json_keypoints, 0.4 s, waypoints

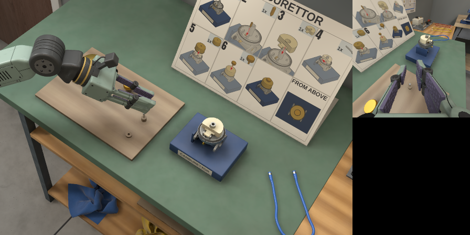R 645 -259 97, 20 -85 -49, -97 -23 0, 24. Base. Camera -55 -486 1014, 59 12 -80, 29 -96 6
{"arm": {"points": [621.5, -156.7, 156.1, 666.6, -253.6, 97.2, 623.8, -263.6, 97.4]}, "base": [0.0, 0.0, 0.000]}

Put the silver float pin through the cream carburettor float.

{"arm": {"points": [627.5, -142.8, 126.9, 669.1, -243.5, 72.1, 625.9, -251.7, 72.0]}, "base": [0.1, 0.2, 0.000]}
